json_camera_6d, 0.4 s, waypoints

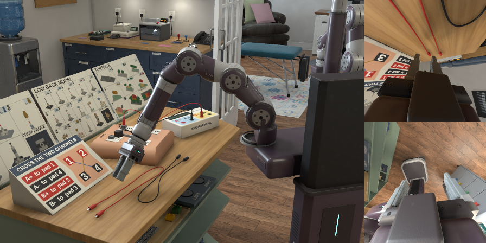R 612 -126 1902, 0 94 35, 97 -8 23, 94. L -228 195 1545, -45 88 -16, 51 11 -85, 30. Base. Camera 1600, 0 -94 -35
{"right": {"position": [0.612, -0.126, 1.902], "rotation": [-0.241, -0.339, 0.909, 0.970, -0.083, 0.227], "gripper": 0.094}, "left": {"position": [-0.228, 0.195, 1.545], "rotation": [0.731, 0.467, 0.498, 0.510, 0.112, -0.853], "gripper": 0.030}, "base": [0.000, 0.000, 0.000]}

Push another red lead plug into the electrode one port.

{"right": {"position": [0.612, -0.126, 1.902], "rotation": [-0.241, -0.339, 0.909, 0.970, -0.082, 0.227], "gripper": 0.094}, "left": {"position": [-0.277, 0.221, 1.511], "rotation": [0.333, 0.585, 0.739, 0.831, 0.188, -0.523], "gripper": 0.030}, "base": [0.000, 0.000, 0.000]}
